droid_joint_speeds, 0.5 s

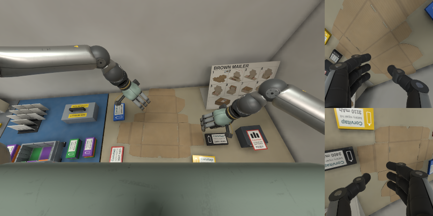R joints 30 66 -47 122 -73 -10 43, 377 -231 186, 0 37 -93, 0 93 37, 32, tips 0 -26 144, 23 24 146, 0 24 146, -23 24 146. L joints 89 41 -110 104 -52 5 16, 502 110 213, -1 -36 -93, 71 65 -26, 34, tips 0 27 145, 23 -25 146, 0 -25 146, -23 -25 146. Torso joints 903. Base. Head 0 60. Camera 122 -1 813, 50 0 -87, 0 -100 0

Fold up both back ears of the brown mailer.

[0.17, -0.51, -0.13, -0.63, 0.03, -0.06, -0.28, 0.72, 0.000, 0.000, 0.000, 0.000, 0.003, 0.001, 0.000, 0.003, 0.001, 0.000, 0.003, 0.001, -0.33, 0.16, 0.07, -0.25, 0.17, 0.06, 0.47, 0.72, 0.000, 0.000, 0.000, 0.000, 0.000, 0.000, 0.000, 0.000, 0.000, 0.000, 0.000, 0.000, 0.000, 0.000, 0.000, 0.000, 0.00, 0.00]
